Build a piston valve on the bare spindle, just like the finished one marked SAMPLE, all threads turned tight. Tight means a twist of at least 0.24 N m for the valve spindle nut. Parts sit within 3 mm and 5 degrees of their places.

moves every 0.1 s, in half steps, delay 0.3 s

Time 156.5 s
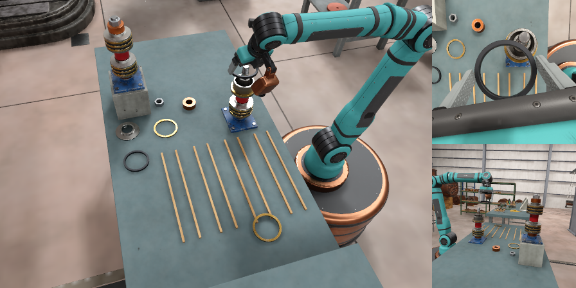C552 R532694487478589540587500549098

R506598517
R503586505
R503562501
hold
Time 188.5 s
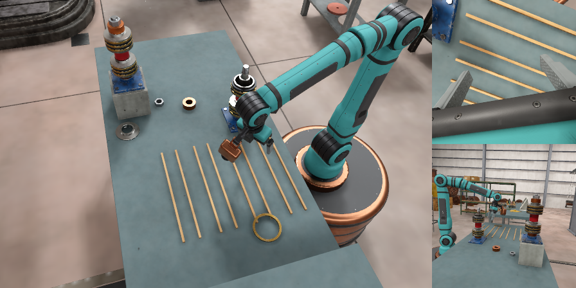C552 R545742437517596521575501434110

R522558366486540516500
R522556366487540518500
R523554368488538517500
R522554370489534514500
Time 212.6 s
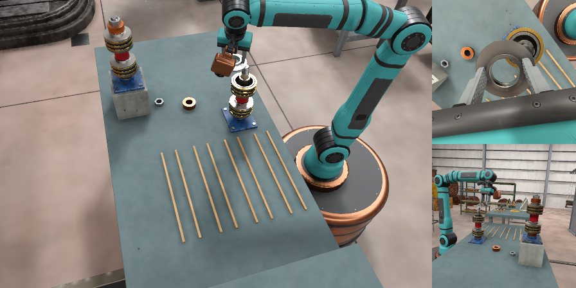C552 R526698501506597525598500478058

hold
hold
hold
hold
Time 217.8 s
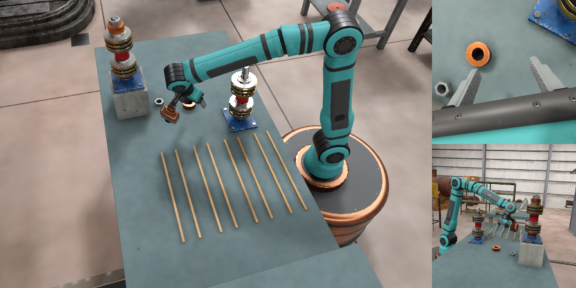C552 R487755503525588539585499447080

R489520541
hold
hold
hold
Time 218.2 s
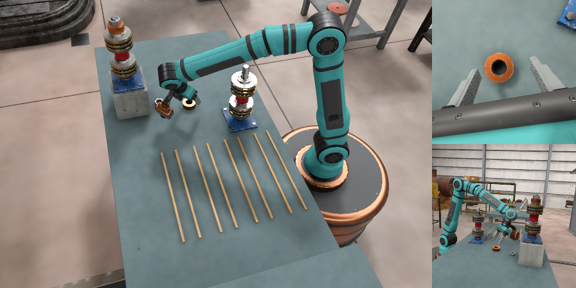C552 R483764517529587540582499443080

hold
R501506497
R501516497501500502500
R501524497
R501526497
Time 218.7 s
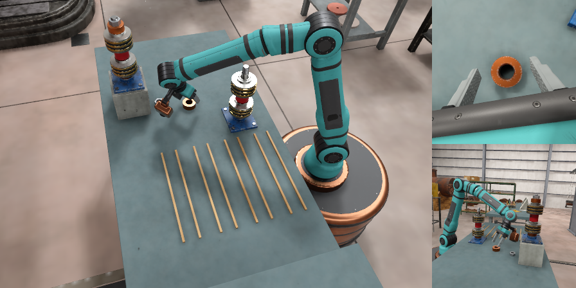C552 R482765520529587541582500443080

R502526499
R502526499
R502526499
R502526499
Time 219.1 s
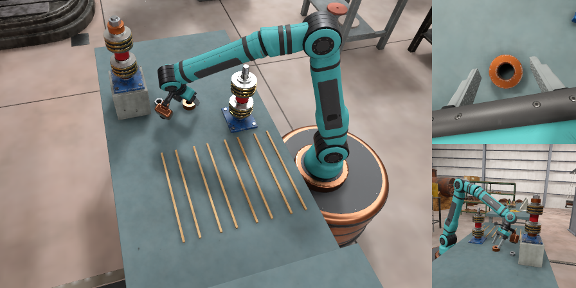C552 R481769519528587541582500443080

R502518499
hold
hold
hold
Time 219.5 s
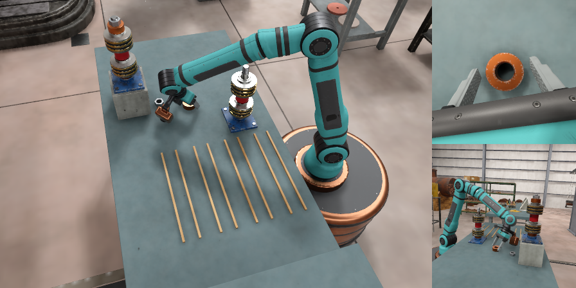C552 R481774519528587541582500443080

R502498499500500500462
hold
hold
hold
hold
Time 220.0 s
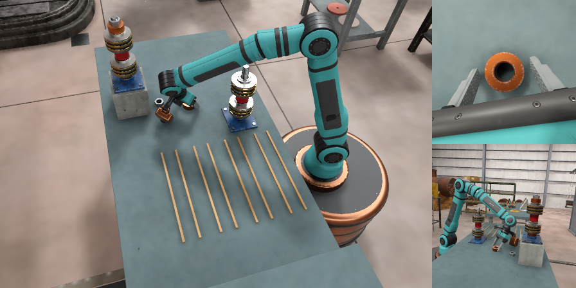C552 R481775519528587541582500443074

hold
R502492499
R504472498
R505444497
R512410496500494500500
R517384494500488500500
R523368493502478499500
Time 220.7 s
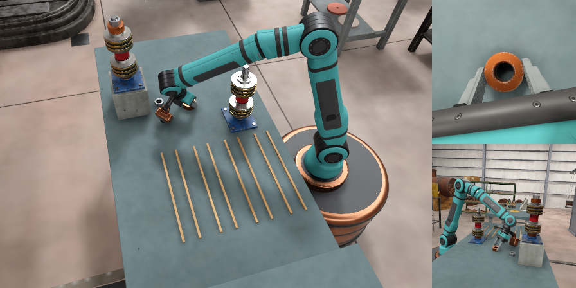C552 R481774519528587541582500443057

R527360491502470499500
R531358491502462499500
R531358491500458500500
R533358490500456500500
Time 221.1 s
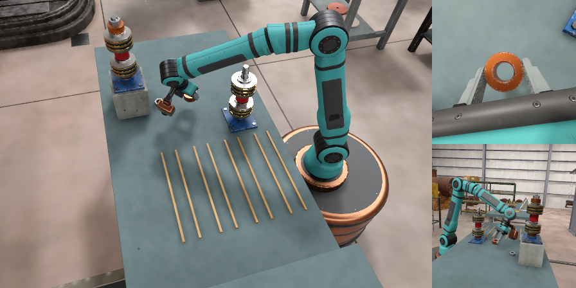C552 R483759519526587542585500448057

R535360489500456500500
R537360488502456499500
R538360487501456502500
R542362486501456502500
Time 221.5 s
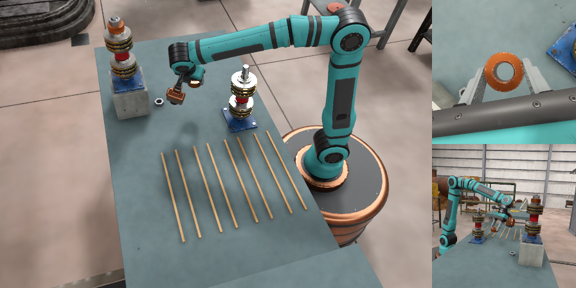C552 R488737517516587547595500468057

R548366485501456502500
R560374481502456499500
R573388477502456499500
R597420470502456499500
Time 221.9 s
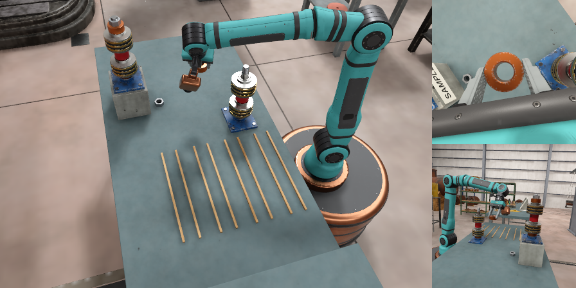C552 R494716516504587550600500492057

R614454463500456500500
R623484461500458500500
R622502462500462500500
R612510464500472500500
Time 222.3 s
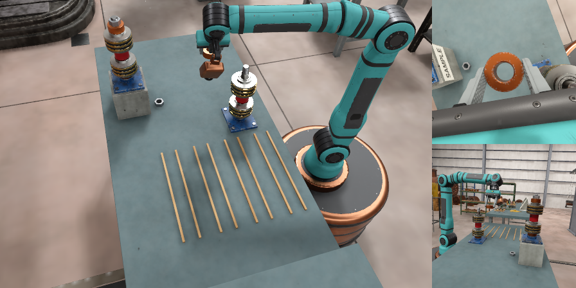C552 R504698512492586550599500517057

R598512469500480500500
R581510475
R564508481
R543504488
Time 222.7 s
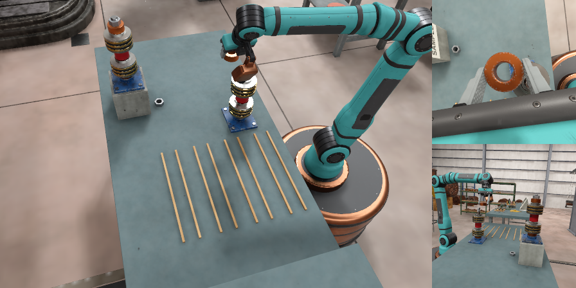C552 R523697506481586547593500538057

hold
hold
hold
R503496501
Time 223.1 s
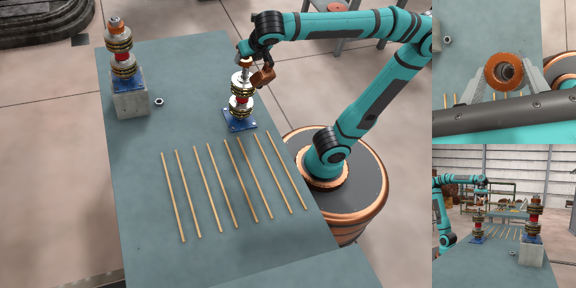C552 R534699502479586546591500542057

hold
R503502501498498501500
R504514503
R504528503
R503540501
R503548501
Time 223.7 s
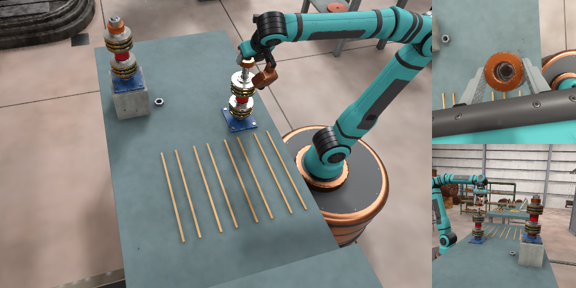C552 R535700502479586546591500542057

R502552499
R504552500
R504544498
R504534500
